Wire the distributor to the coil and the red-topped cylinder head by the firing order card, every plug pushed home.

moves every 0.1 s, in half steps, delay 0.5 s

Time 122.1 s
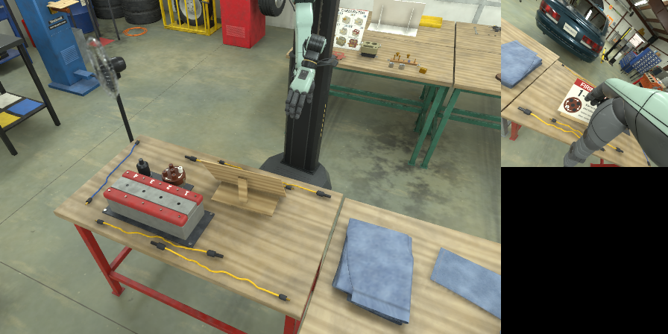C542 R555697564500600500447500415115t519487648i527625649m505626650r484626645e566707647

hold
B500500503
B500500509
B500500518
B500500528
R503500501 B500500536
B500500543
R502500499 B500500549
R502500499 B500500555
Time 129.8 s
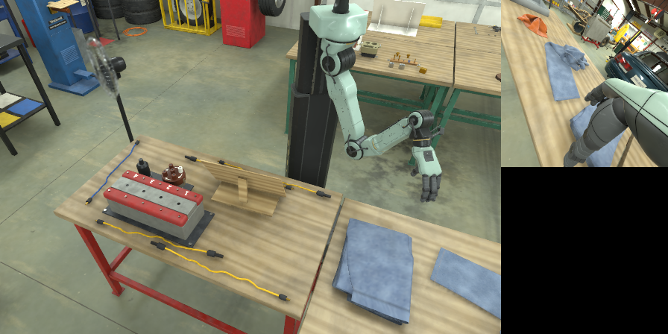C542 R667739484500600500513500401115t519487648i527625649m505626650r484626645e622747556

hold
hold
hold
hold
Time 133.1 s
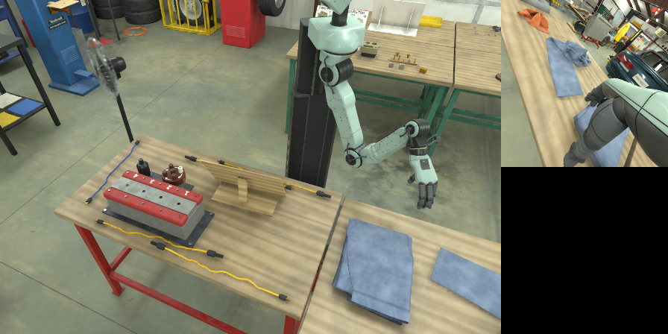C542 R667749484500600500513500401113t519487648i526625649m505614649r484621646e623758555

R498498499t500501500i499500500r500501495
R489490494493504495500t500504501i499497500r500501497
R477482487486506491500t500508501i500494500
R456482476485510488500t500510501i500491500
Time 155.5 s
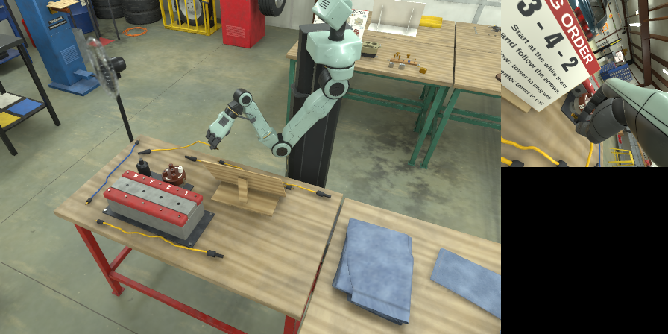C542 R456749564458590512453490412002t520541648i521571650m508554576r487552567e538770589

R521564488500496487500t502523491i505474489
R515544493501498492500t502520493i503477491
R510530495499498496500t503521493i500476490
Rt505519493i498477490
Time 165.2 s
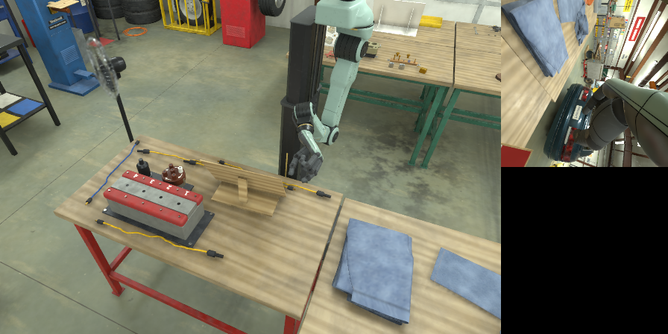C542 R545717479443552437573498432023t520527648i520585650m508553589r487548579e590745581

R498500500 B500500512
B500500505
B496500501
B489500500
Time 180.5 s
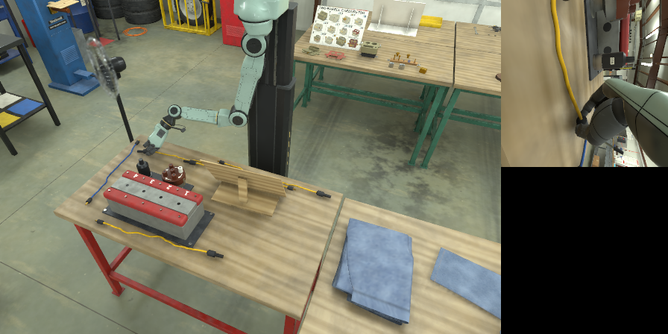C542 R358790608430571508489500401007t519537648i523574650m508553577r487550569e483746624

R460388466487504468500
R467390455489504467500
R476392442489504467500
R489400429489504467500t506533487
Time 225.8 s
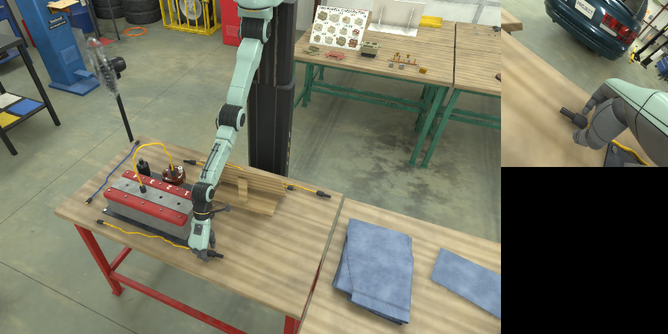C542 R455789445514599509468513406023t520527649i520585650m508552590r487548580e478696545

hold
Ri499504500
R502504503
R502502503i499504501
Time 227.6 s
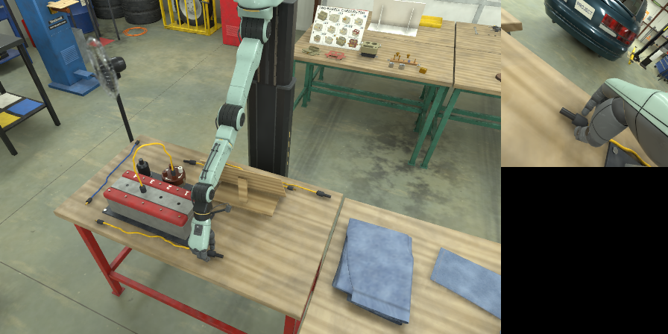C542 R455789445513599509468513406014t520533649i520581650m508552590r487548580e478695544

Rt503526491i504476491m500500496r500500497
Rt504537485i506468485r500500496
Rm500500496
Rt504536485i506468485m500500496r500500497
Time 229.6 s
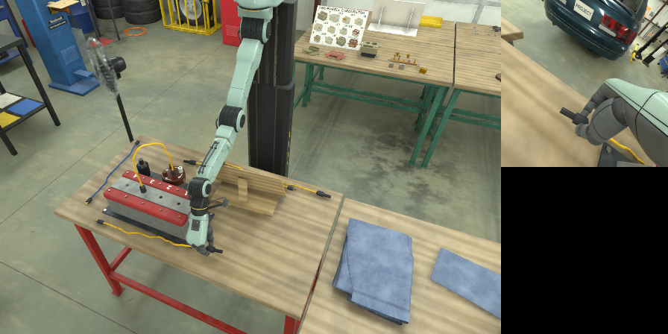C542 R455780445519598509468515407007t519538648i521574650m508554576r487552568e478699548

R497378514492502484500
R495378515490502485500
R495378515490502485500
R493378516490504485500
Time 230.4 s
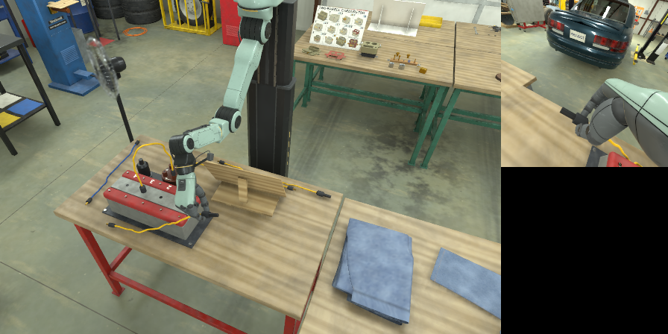C542 R454731451539592497468511406007t519538648i521574650m508554576r487552568e474705555

R496376517488504489500
R498376515488504489500
R501378516488502489500
R501378516488502489500
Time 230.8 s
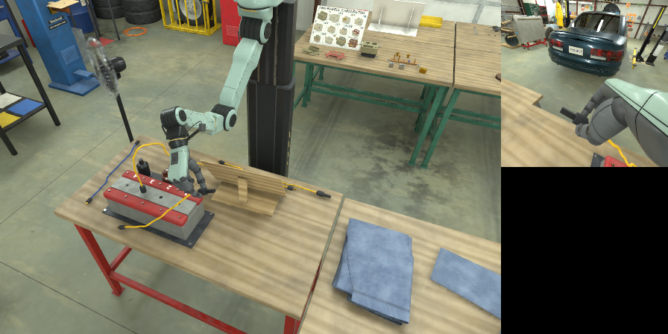C542 R454705454548587488466506406007t519538648i521574650m508554576r487552568e469702555

R503380517488504489500
R501382521488504489500t506535486
R500380526486504490500
R498382534486504490500
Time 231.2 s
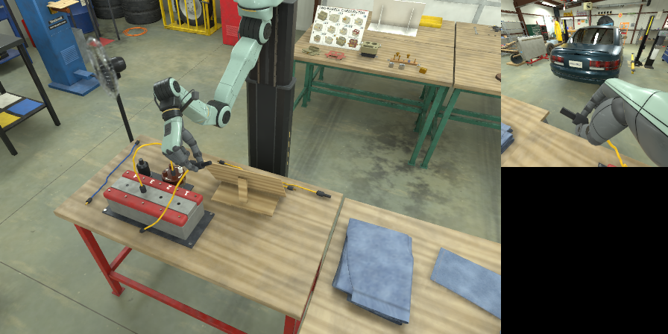C542 R454677457555581478463500407007t519538648i521574650m508554576r487552568e463695552

R493388542486504490500
R485396555488504489500
R479404568488504489500
R470418585486504490500
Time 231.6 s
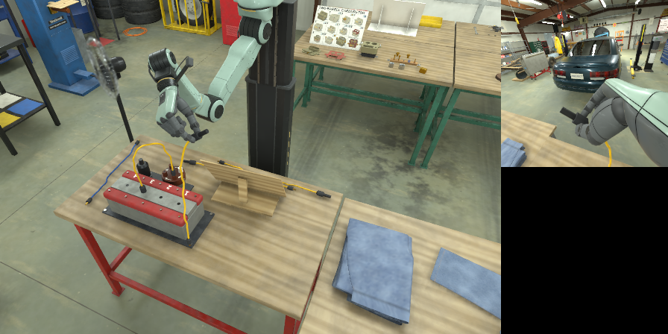C542 R454650461560574469460494409007t519538648i521574650m508554576r487552568e457686548

R465436598488504489500
R463454606489506490500
R462468613492506491500
R465484617493504493500
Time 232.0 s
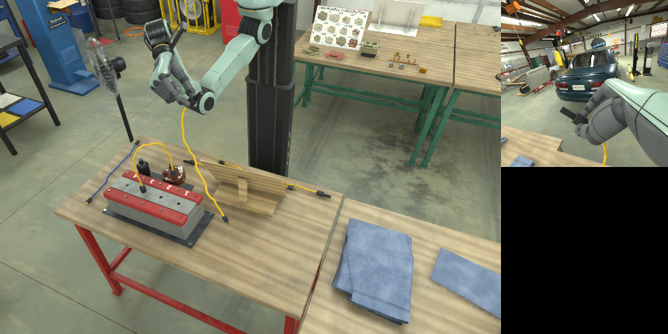C542 R453626471564565459456488411007t520538648i521574650m508554576r487552568e448676548

R470498618493504493500
R478514620495504492500
R487526619496504493500
R497542615497506492500
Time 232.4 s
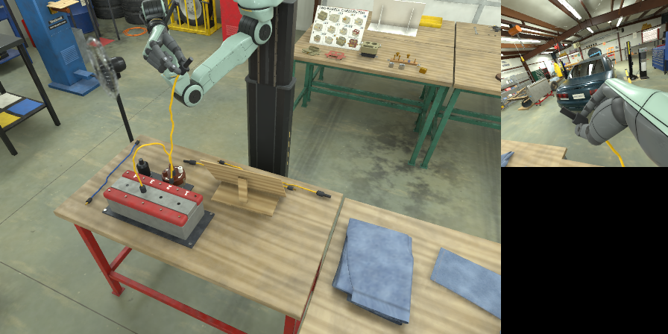C542 R445612493566557450450483415007t520538648i521574650m508554576r487552568e435672558

R507556609497506492500
R512574594497504492500
R513592577498506489500
R509600549500506488500
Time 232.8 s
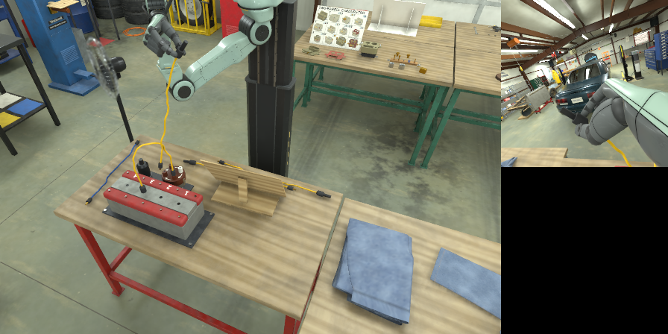C542 R440612519566550444445482419007t520538648i521574650m508554576r487552568e424677578

R504600526503506489500
R501594513503506489500
R501584509501508490500
R501566509502506492500
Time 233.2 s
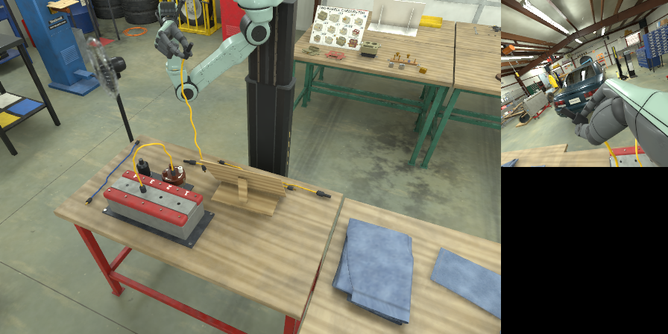C542 R441626542565545439439483423007t520538648i521574650m508554576r487552568e425692600

R501544509501506494500
R500526507
hold
R501502497
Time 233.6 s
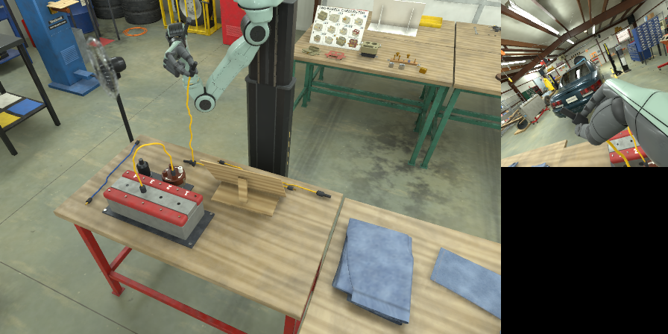C542 R442647547565539435433488427007t520538648i521574650m508554576r487552568e443713611

hold
hold
hold
R501498502
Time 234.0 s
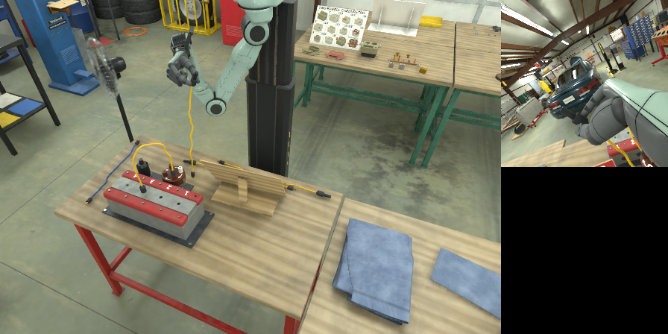C542 R442656549564536432430491429007t520538648i521574650m508554576r487552568e455722614

R501498502
hold
hold
hold
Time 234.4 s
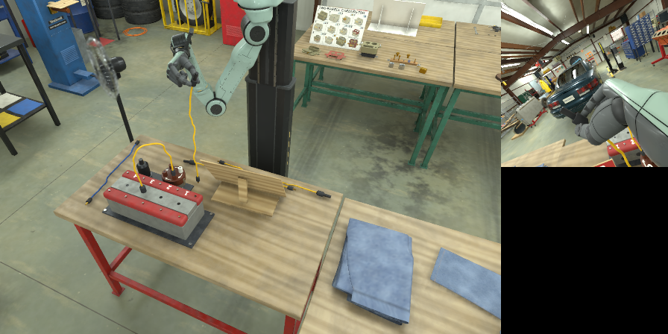C542 R442656549564537432430491429007t520538648i521574650m508554576r487552568e455722614

hold
hold
hold
hold
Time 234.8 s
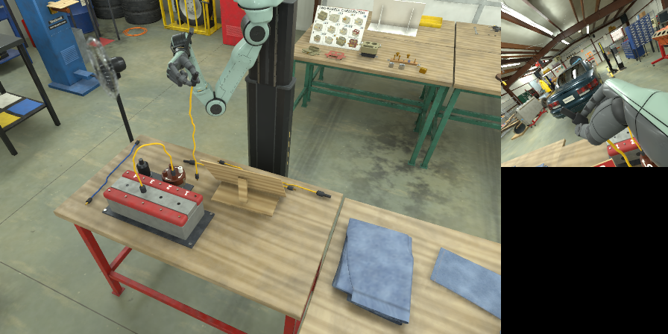C542 R443655549564537432430491429007t520538648i521574650m508554576r487552568e455722614

hold
hold
hold
hold
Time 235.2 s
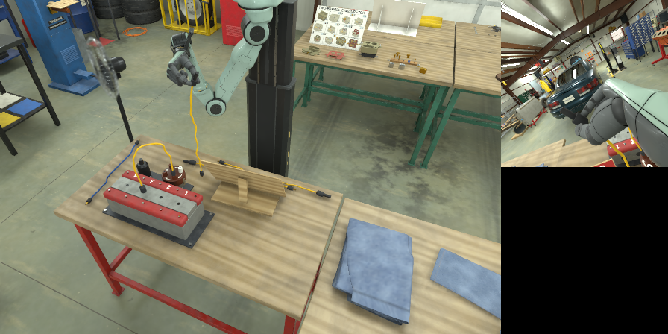C542 R443655549564537432430491429007t520538648i521574650m508554576r487552568e455722614

hold
hold
Rt506536485i506468486
hold
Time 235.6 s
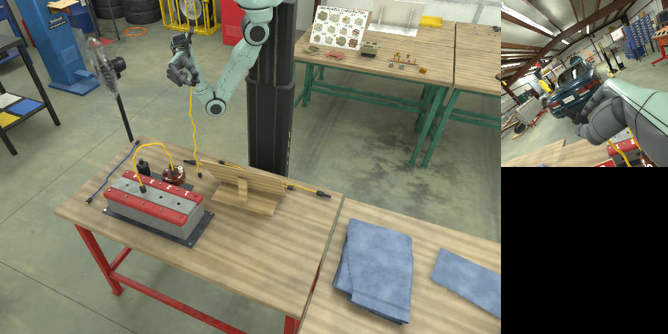C542 R443655549564537432430491429007t520538648i521574650m508554576r487552568e455722614

hold
R496504505502502499500
R487514513503506501500
R472526523506510501500
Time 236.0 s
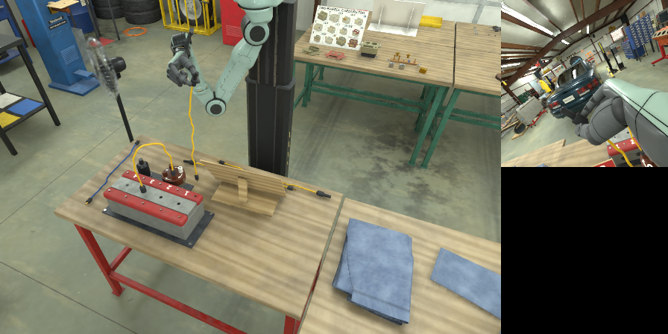C542 R443655549564537432430491429007t520538648i521574650m508554576r487552568e455722614

R457536529509514499500
R443546538511518498500
R433556544513522499500
R431562548514526500500
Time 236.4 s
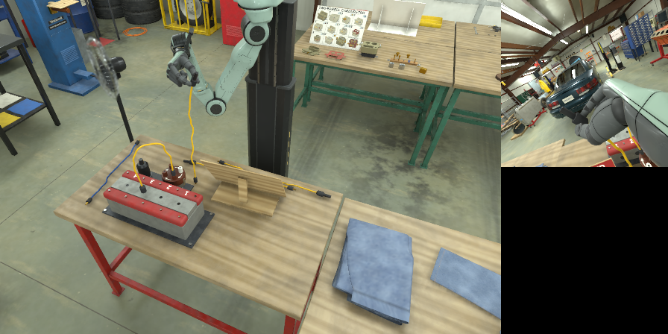C542 R442656550563537432429492430007t520538648i521574650m508554576r487552568e455722615

R431564548515528502500
R431564548517528501500
R431566548519526500500
R433566547521526499500
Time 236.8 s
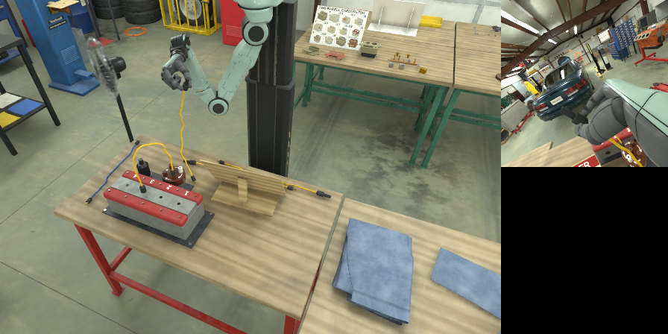C542 R431665557555541427421496438007t520538648i521574650m508554576r487552568e458724619

R433568547520526497500
R434570546520526497500
R436570545522526498500
R437572542523526500500
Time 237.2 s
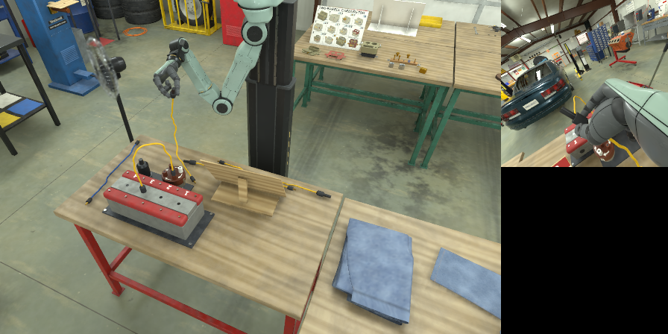C542 R415680568540550423410503456007t520538648i521574650m508554576r487552568e464727624

R436576538524524497500
R435578531524524497500
R434578527524524497500
R435582520524524497500
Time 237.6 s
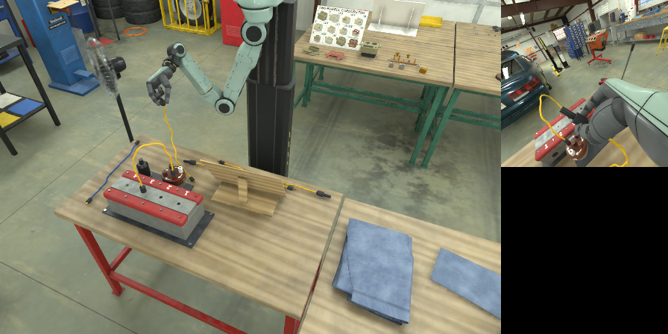C542 R399696578527560425404510474007t520538648i521574650m508554576r487552568e467728626

R434582511524524497500
R434584501525522498500
R434584492525522498500
R436584484525522498500
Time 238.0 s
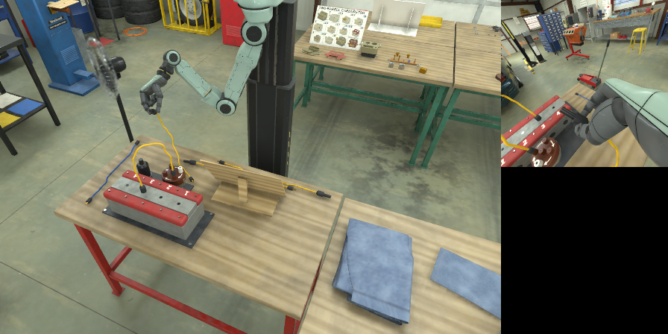C542 R384713587516572432402516494007t520538648i521574650m508554576r487552568e468728625

R436584477525520498500
R438584468523520500500
R439584463524520501500
R443582458524518501500
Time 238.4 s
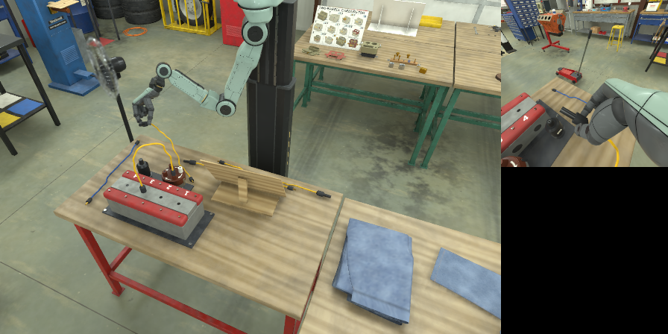C542 R369733590509582444403519513007t520538648i521574650m508554576r487552568e468728622

R448580455524518501500
R454574453524516504500
R461564453519514504500
R465560456519514504500
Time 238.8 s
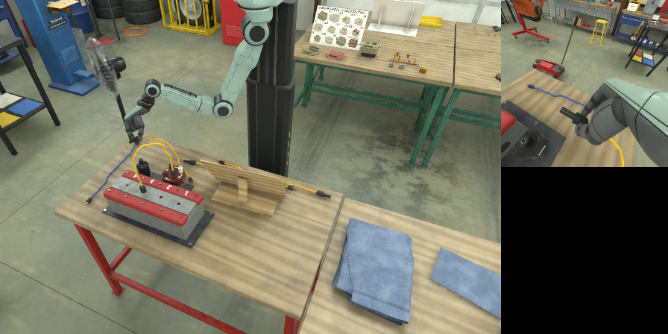C542 R355752585505591458407519530007t520538648i521574650m508554576r487552568e463726616

R472554459518512505500
R477546460515510505500
R481542462515508505500
R486536466512506504500
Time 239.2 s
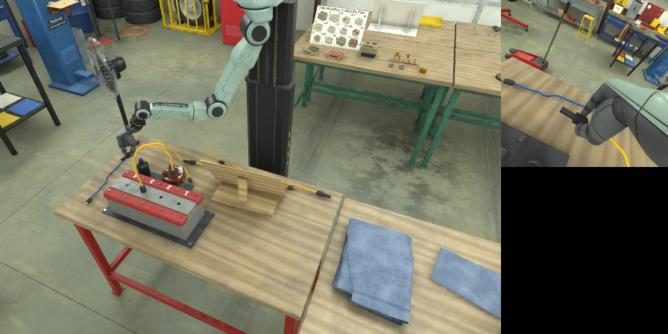C542 R344770577501597474411513544007t520538648i521574650m508554576r487552568e456722608

R491528470508504505500
R494518480505504504500
R499510487504502502500
hold
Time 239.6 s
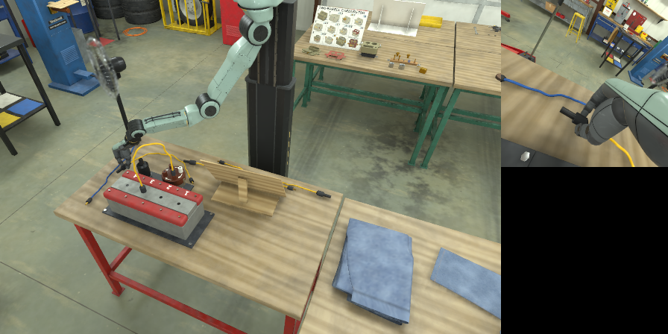C542 R338782569498599486415505552007t520538648i521574650m508554576r487552568e447714598

hold
hold
R500500500
Rt504528490i504475491
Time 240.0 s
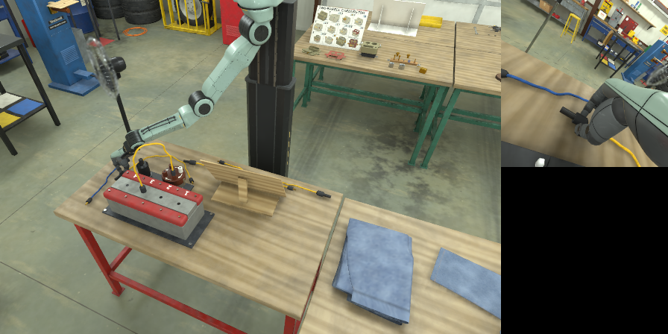C542 R336788565495600492417500555007t520538648i521574650m508554576r487552568e441707591

R500502500t501510498i501491498
R500502500t500499500i499500500
R500502500i500500499
R500500500t500499499i500500499
R500492500i500500499
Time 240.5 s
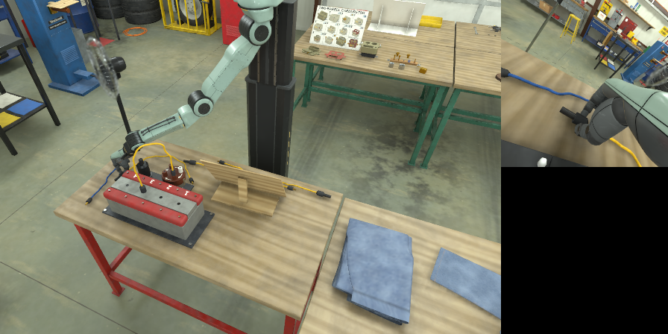C542 R336789564495600493417500555007t520538648i521574650m508554576r487552568e441706590

R502482499t501498500i500502500
R502468499t500493500i499507500m500499503r500499503
R500456500500498500500t500490500i499511500m500498506r500499506
R501454502502486503500t499493500i498507500m500499510r500499506
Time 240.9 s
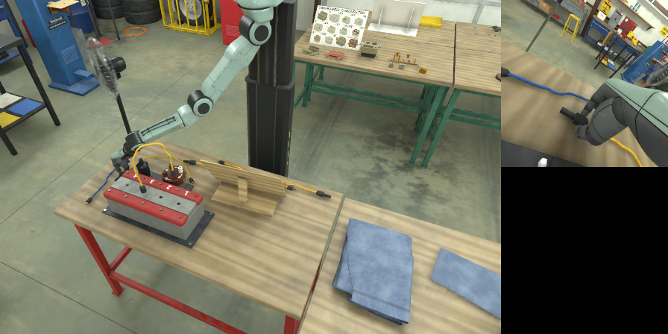C542 R336789564495600493417500555011t520535649i521576650m508554576r487552568e440706590

R504458502503472505500i499502500m500499508r500499506
R508454505504464507500m500501507r500498505
R511446507504460510500t500501500m500500503r500498505
R516440511505458511500m500501502
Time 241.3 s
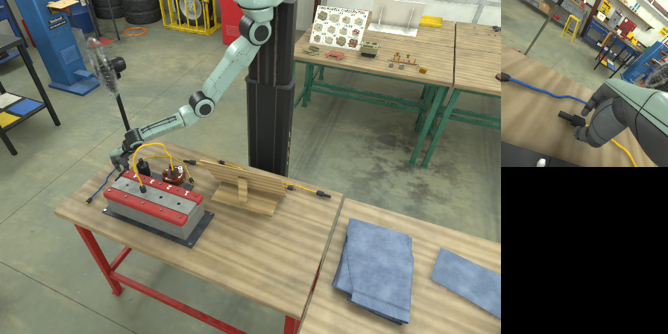C542 R336784564495600493416500555017t520531648i521581650m508553578r487551569e442708591

R523434514506456513500
R529428517507454515500m500501501
R534422521507452515500
R540418527508450516500
